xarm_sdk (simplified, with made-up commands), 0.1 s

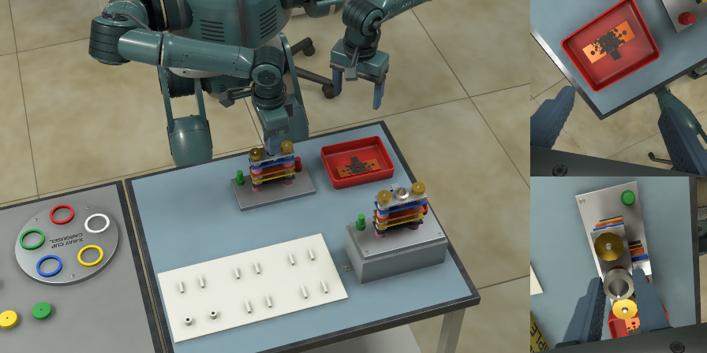R 435 -16 141, 1 0 -100, -100 -2 -1, 27. L 403 182 192, -1 0 -100, -71 -71 0, 80. Base. Camera 1688 -330 1454, -66 16 -74, 27 96 -3
right.set_servo_cartesian([435.1, -16.2, 141.2, -179.6, 0.1, -88.9])
right.set_gripper_position(207)
left.set_servo_cartesian([403.3, 182.1, 192.0, 179.8, 0.4, -44.9])
left.set_gripper_position(618)
base.move(0.0, 0.0, 0.0)

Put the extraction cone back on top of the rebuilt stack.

right.set_servo_cartesian([435.1, -17.3, 136.2, -179.5, 0.1, -88.9])
right.set_gripper_position(169)
base.move(-0.1, 0.0, 0.0)
